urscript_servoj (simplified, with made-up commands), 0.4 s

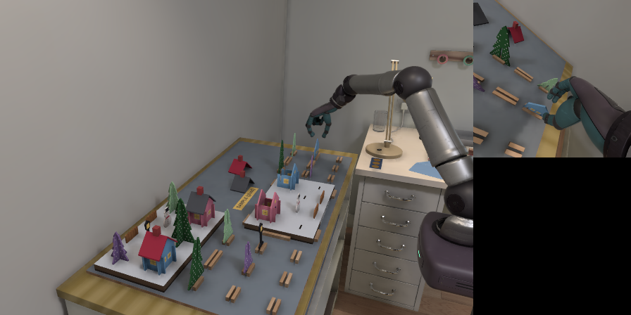R joints 41 42 -17 62 47 60 -69, 545 -424 113, 0 0 -100, 100 -1 0, 31, tips 15 24 125, 24 70 125, 7 69 126, -10 40 66, -22 39 60. Torso joints 542. Base. Camera 282 1044 631, 36 -85 -39, -92 -39 0
servoj([0.7152, 0.7378, -0.2900, 1.0746, 0.8116, 1.0415, -1.2017])
rq_move(174)
set_thumb([0.015, 0.024, 0.125])
set_index([0.024, 0.070, 0.125])
set_middle([0.007, 0.069, 0.126])
set_ring([-0.010, 0.040, 0.066])
set_little([-0.022, 0.039, 0.060])
set_torso([0.542])
set_base([0.000, 0.000, 0.0000])

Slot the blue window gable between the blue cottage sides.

servoj([0.7213, 0.7498, -0.2657, 1.1259, 0.8365, 0.9843, -1.2586])
rq_move(208)
set_thumb([0.015, 0.031, 0.125])
set_index([0.024, 0.064, 0.125])
set_middle([0.007, 0.062, 0.126])
set_little([-0.021, 0.039, 0.060])
